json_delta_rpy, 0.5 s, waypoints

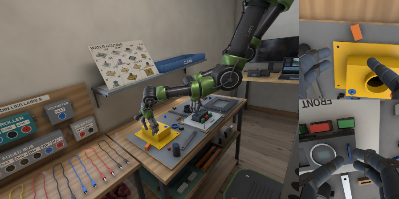R 448 117 100, 0 8 -100, 4 100 8, 14, tips 0 -17 145, 12 14 147, -12 14 147. L 503 512 136, -5 -1 -100, 100 -5 -5, 60, tips 0 39 145, 12 -38 146, -12 -38 146. Base. Camera -70 932 586, 74 -58 -35, -66 -74 -16

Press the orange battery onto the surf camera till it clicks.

{"right": {"position": {"x": 76.6, "y": -118.2, "z": -2.5}, "rotation": {"roll": 11.2, "pitch": -1.2, "yaw": -42.6}, "grip": 0.13, "thumb": {"thumb_x": 0.0, "thumb_y": -0.5, "thumb_z": 0.0}, "index": {"index_x": 0.0, "index_y": 2.5, "index_z": 0.2}, "middle": {"middle_x": 0.0, "middle_y": 2.1, "middle_z": 0.3}}, "left": {"position": {"x": 13.4, "y": 32.3, "z": -66.7}, "rotation": {"roll": 0.6, "pitch": 0.6, "yaw": 24.4}, "grip": 0.49, "thumb": {"thumb_x": 0.0, "thumb_y": 1.5, "thumb_z": 0.0}, "index": {"index_x": 0.0, "index_y": -1.4, "index_z": -0.1}, "middle": {"middle_x": 0.0, "middle_y": -1.4, "middle_z": -0.1}}, "base": {"forward": -0.1, "left": -0.2, "turn_left": 0.0}}
